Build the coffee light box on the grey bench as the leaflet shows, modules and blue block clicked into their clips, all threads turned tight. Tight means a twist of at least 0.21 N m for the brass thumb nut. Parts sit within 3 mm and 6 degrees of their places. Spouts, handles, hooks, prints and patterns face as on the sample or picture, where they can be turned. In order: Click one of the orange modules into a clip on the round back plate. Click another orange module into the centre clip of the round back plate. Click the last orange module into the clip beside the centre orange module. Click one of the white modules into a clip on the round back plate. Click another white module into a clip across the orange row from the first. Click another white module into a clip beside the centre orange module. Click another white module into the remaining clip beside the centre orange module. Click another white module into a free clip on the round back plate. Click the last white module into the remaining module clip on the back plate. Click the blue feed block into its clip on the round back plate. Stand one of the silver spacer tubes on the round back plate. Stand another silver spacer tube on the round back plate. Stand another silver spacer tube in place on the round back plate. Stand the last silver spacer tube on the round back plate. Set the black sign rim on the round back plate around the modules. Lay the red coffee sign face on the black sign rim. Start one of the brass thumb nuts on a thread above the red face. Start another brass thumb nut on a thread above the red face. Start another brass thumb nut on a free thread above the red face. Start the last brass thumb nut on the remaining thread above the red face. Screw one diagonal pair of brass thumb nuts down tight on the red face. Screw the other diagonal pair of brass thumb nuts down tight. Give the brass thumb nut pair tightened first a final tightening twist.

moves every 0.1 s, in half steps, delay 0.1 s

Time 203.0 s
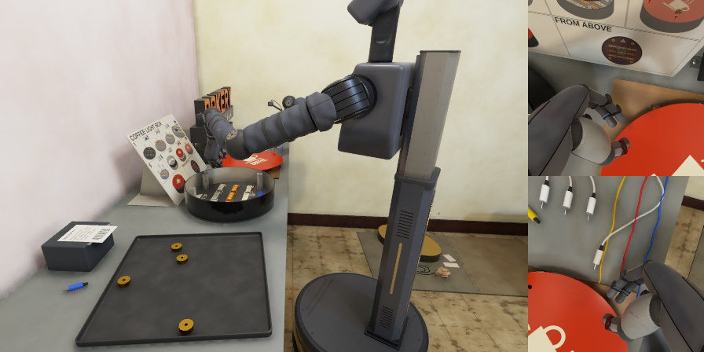C522 R513610630453566442523573565022t515528624i524565626m507565625r490540566l479539559e608566618 L455610562545568558556428541022t515472624i524435625m507435625r490460566l479461560e483567471

R501500498479534491500e487498500 L504502498499474479500
R501500498482528493500 L503502500500480484500
R500500497488518496500 L501502498500488490500
R500502500494510498500 L501500498501494493500
R500500500
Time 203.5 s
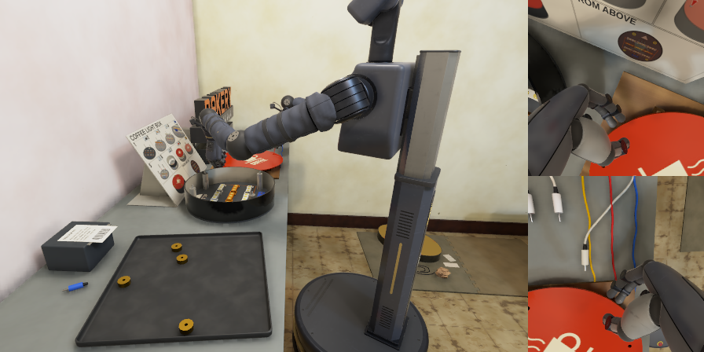C522 R513610630443561446543579544022t515528624i524565626m507565625r490540566l479539559e605567617 L456610562543561566536421550022t515472624i524435625m507435625r490460566l479461560e484568473

L500500500500500500500
hold
hold
R497506498 L502506501
R494514495500498500500 L505514504
R492522491 L508524506499500502500
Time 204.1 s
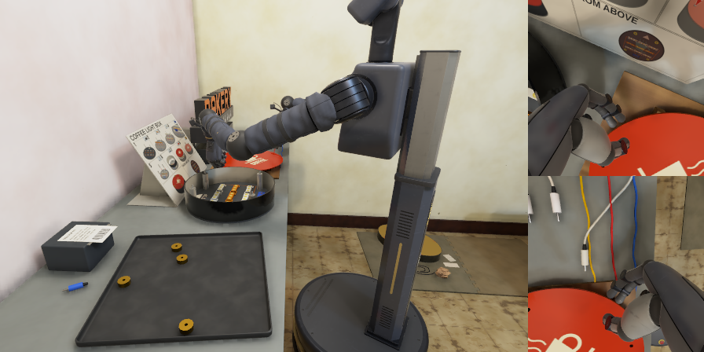C522 R512611629442561446543579544022t515528624i524565626m507565625r490540566l479539559e605567617 L456611562543561566535421550022t515472624i524435625m507435625r490460566l479461560e484568473

R492528491 L508528509
R495530493 L507528508
R497526495 L503524505
R495520493 L505520504
R493514492 L508516506
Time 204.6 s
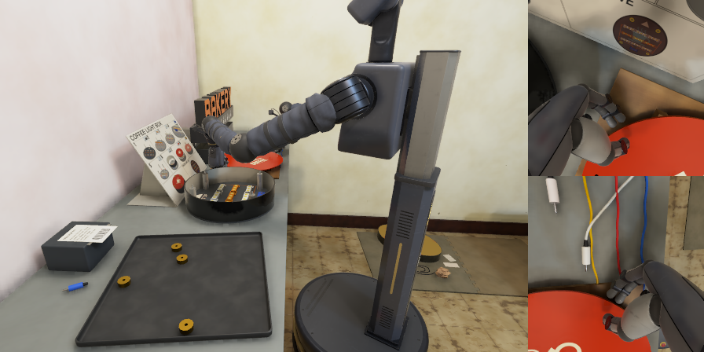C522 R510618628443561445543579544022t515529624i524565626m507565625r490540566l479539559e603570615 L458618564543562566536421551022t515472624i524435625m507435625r490460566l479461560e486570475

R493508492 L508510509
R492506491 L508508509
R493506492m500503501 L507506508m500496502
hold
Rm500504501 Lm499495502
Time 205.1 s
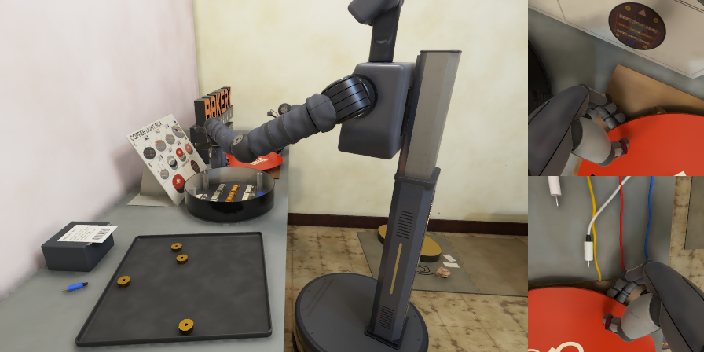C522 R509619626443561446543579544021t515529624i524565626m506563625r490540566l479539559e602571614 L459619565542562566536422551020t515472624i524435625m507438624r490460566l479461560e487571476

Rt500502500i500497500m500500501 Lt500498500i500503500m500499502
Rt500505500i500494500m500497501 Lt500495500i500505500m500503501
Rm500497501 Li499505500m500504501
Rt500504500i500494500m500496500 Lt500496500i499506500m500505500
Rt500504500i500494500m500495500 Lt500496500i500505500m500505500
Rt500504500i500494500m500495500 Lt500496500i500506500m500505500
